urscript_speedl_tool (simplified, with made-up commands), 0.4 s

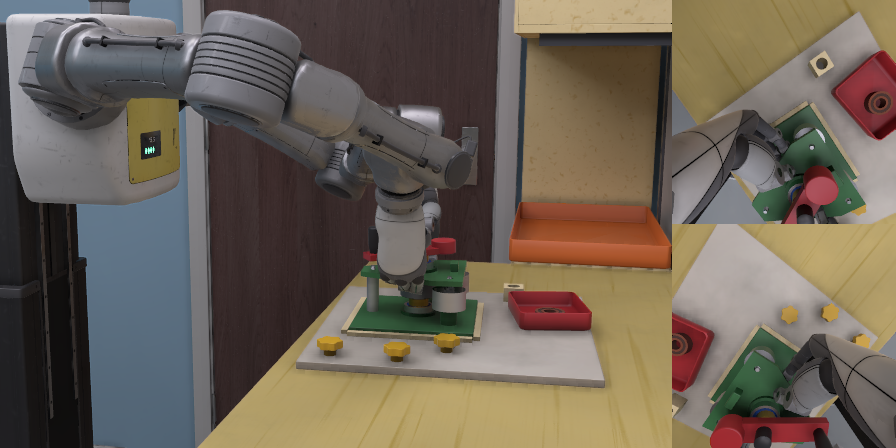R 119 319 1335, 17 53 83, -13 85 -51, 0, tips 17 43 133, 18 63 136, 7 49 68, -11 47 60. L 137 320 1431, -12 53 -84, -6 -85 -53, 5, tips 17 -42 134, 27 -63 136, 7 -63 136, -11 -46 61. Base. Camera 411, 0 18 98, 100 0 0

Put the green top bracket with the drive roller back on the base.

right: speedl(in_tool([-0.001, 0.014, 0.010, 0.00, 0.00, 0.00]), a=5)
right: rq_move(255)
right: set_thumb([0.000, 0.000, 0.000])
right: set_index([0.000, 0.000, 0.000])
right: set_middle([0.000, 0.000, 0.000])
right: set_ring([0.000, 0.000, 0.000])
left: speedl(in_tool([0.001, -0.013, 0.010, 0.00, 0.00, 0.00]), a=5)
left: rq_move(255)
left: set_thumb([0.000, 0.000, 0.000])
left: set_index([0.000, 0.000, 0.000])
left: set_middle([0.000, 0.000, 0.000])
left: set_ring([0.000, 0.000, 0.000])
set_base([0.000, 0.000, 0.000])
